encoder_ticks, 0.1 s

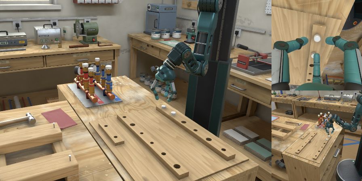R joints 5 3 125 -28 -97 -145, 404 -82 92, 0 0 -100, -63 78 0, 50, tips 0 -33 152, 29 17 152, -29 17 152. Torso joints 754. Base. Camera 1510 380 594, -81 -46 -37, -50 87 3
2109,2083,3467,1733,947,395,50,0,-33,152,29,17,152,-29,17,152,754,0,0,2048

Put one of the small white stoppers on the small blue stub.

2109,2061,3434,1735,996,421,41,0,-28,152,25,15,152,-25,15,152,754,0,0,2048
